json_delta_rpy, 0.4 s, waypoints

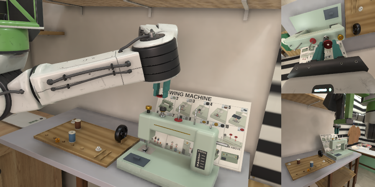R 850 -124 307, 0 1 -100, -10 99 1, 29. Base. Camera 126 -556 540, 78 57 -27, 60 -79 6

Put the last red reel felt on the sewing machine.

{"arm": {"position": {"x": 26.8, "y": -140.8, "z": 27.7}, "rotation": {"roll": -0.5, "pitch": 0.0, "yaw": 1.2}, "grip": 0.22}, "base": {"forward": -0.1, "left": 0.0, "turn_left": 0.0}}
